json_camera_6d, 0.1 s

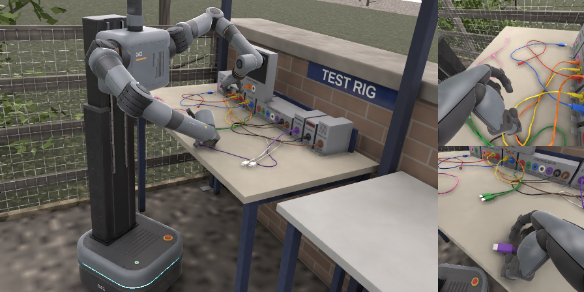R -74 -5 1760, -43 65 62, 70 -19 69, 16, tips 17 24 108, 26 69 109, 6 44 75, -13 40 66. L 70 -259 1996, 23 67 71, 93 6 -36, 18, tips 17 -22 108, 26 -70 109, 6 -44 75, -13 -40 67. Base. Camera 1568, 7 -91 -41
{"right": {"position": [-0.074, -0.005, 1.760], "rotation": [-0.568, -0.732, 0.376, 0.700, -0.189, 0.689], "gripper": 0.016, "thumb": [0.017, 0.024, 0.108], "index": [0.026, 0.069, 0.109], "middle": [0.006, 0.044, 0.075], "ring": [-0.013, 0.040, 0.066]}, "left": {"position": [0.070, -0.259, 1.996], "rotation": [0.281, -0.743, 0.607, 0.932, 0.060, -0.358], "gripper": 0.018, "thumb": [0.017, -0.022, 0.108], "index": [0.026, -0.070, 0.109], "middle": [0.006, -0.044, 0.075], "ring": [-0.013, -0.040, 0.067]}, "base": [0.000, 0.000, 0.000]}

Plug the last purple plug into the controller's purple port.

{"right": {"position": [-0.075, -0.002, 1.761], "rotation": [-0.568, -0.732, 0.377, 0.700, -0.189, 0.688], "gripper": 0.016, "thumb": [0.017, 0.024, 0.108], "index": [0.026, 0.069, 0.109], "middle": [0.006, 0.044, 0.075], "ring": [-0.013, 0.040, 0.066]}, "left": {"position": [0.070, -0.259, 1.996], "rotation": [0.281, -0.743, 0.607, 0.932, 0.060, -0.358], "gripper": 0.018, "thumb": [0.018, -0.022, 0.108], "index": [0.027, -0.070, 0.109], "middle": [0.006, -0.043, 0.075], "ring": [-0.013, -0.040, 0.066]}, "base": [0.000, 0.000, 0.000]}
